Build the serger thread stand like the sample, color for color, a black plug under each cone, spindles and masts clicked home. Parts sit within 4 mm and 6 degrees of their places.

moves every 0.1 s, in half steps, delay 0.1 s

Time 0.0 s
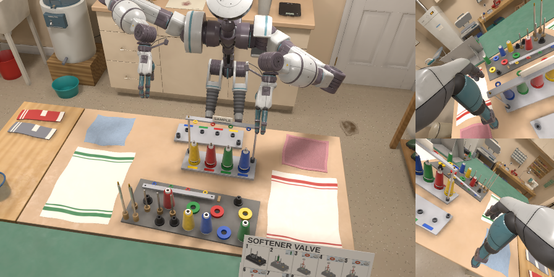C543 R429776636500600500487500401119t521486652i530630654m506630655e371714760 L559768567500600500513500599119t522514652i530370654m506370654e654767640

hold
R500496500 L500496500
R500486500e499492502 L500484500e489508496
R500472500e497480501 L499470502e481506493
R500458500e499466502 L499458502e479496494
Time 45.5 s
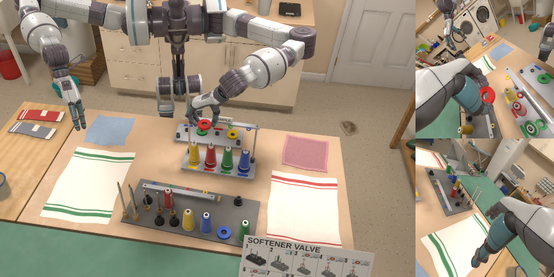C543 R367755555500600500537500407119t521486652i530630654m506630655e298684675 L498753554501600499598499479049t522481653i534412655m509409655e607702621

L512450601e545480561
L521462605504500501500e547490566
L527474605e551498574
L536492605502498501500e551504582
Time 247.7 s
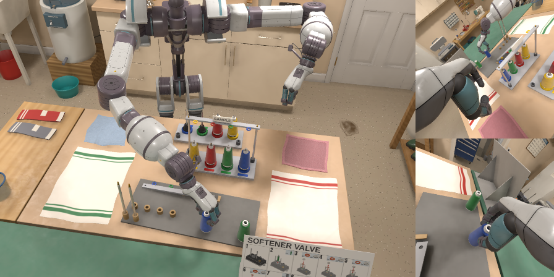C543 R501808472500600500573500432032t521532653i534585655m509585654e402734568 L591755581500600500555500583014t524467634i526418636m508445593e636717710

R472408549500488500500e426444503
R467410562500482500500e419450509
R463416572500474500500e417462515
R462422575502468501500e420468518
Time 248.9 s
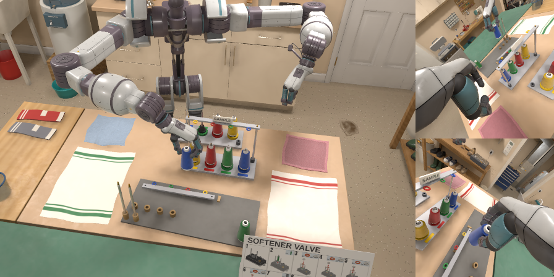C543 R480763516500600499599500484032t521532653i534585655m509585654e361715578 L591755582500600500555500583014t524467634i526418636m508445593e636717710

R470440593502464501500e461486523
R473442597504466501500e464486520
R476448600504466501500e469488520
R479452602504464501500e472490517
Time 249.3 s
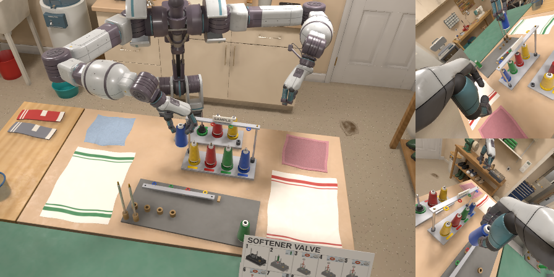C543 R474750538500600498599501511032t521532653i534585655m509585654e350712584 L591755582500600500555500583014t524467634i526418636m508445593e636717710

R483454603503464499500e476488516
R488464607503464499500e480494512
R491466610502464501500e486494509
R497472613502464501500e493494506
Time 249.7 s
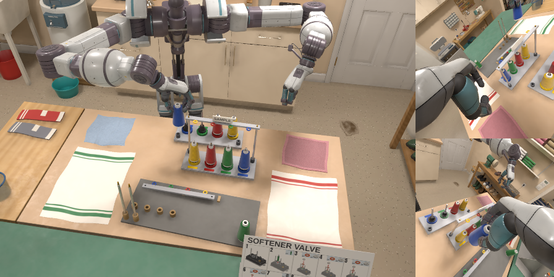C543 R471742557501600498595500533032t521532653i534585655m509585654e346710587 L591755582500600500555500583014t524467634i526418636m508445593e636717710

R503480613502464501500e499496502
R509490615504464501500e506498496
R513498615504464501500e513502490
R516502614502466501500e518504486
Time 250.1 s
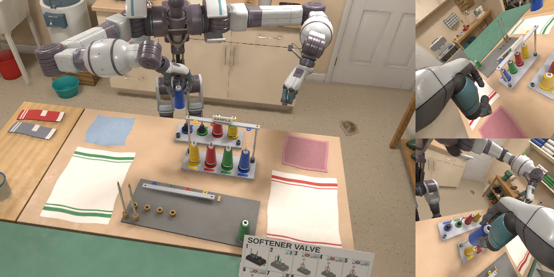C543 R471739580500600498583501555032t521532653i534585655m509585654e345709588 L591755582500600500555500583014t524467634i526418636m508445593e636717710

R516516612502466501500e524510484
R514530611504464500500e526516482
R514548600503464499500e531524480
R512568589503466499500e532536478
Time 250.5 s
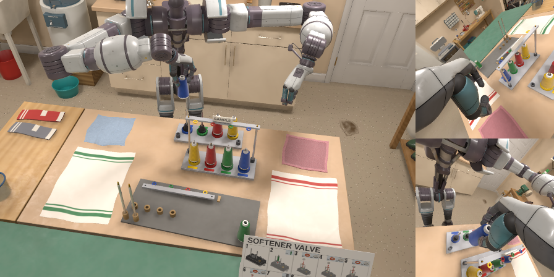C543 R474743603500600499567501574032t521532653i534585655m509585654e349710585 L591755582500600500555500583014t524467634i526418636m508445593e636717710

R510588568502472501500e529550481
R506596550502478501500e525556486
R505600532503484499500e516558493
R503600520503490499500e508556497
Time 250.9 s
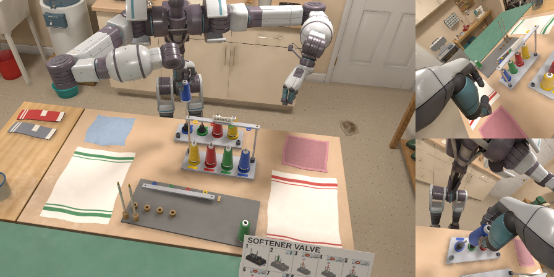C543 R476762616500600499552501585032t521532653i534585655m509585654e355719581 L591755582500600500555500583014t524467634i526418636m508445593e636717710

R501576509500494500500
R499548504
R500520500
hold
